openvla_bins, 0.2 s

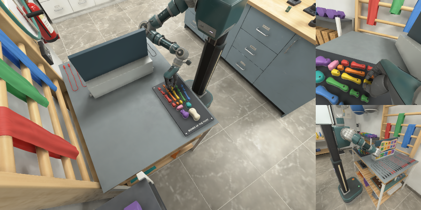R 95 -122 1038, 15 81 56, -91 34 -25, 3, tips 15 33 124, 16 58 126, 7 44 68, -10 41 60, -22 40 54. Base. Camera 1692, -2 -48 -88

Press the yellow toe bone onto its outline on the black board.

128 130 134 128 128 128 1 128 128 128 128 128 128 128 128 128 128 128 128 128 128 128 128 128 128
